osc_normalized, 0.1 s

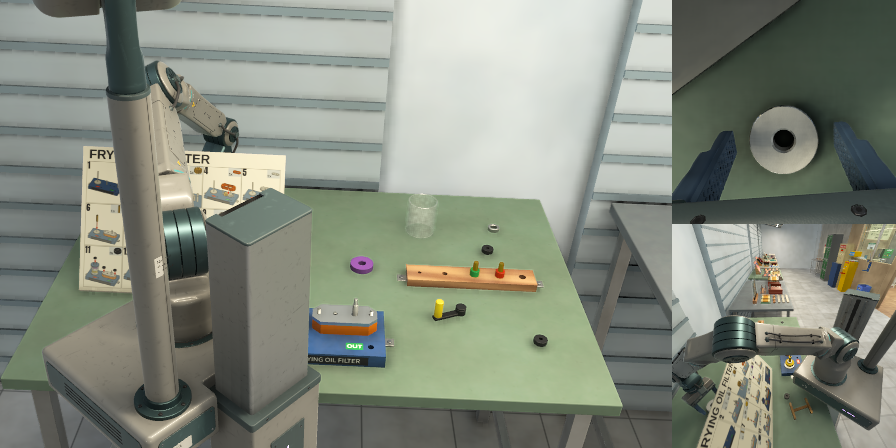R 458 -395 30, -6 27 -96, 98 18 -1, 74. Base. Camera -823 640 1060, 54 -65 -54, -75 -66 4

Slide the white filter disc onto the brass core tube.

[-0.005, 0.002, -0.032, 0.000, 0.000, 0.000, -0.35, 0.000, 0.000, 0.000]
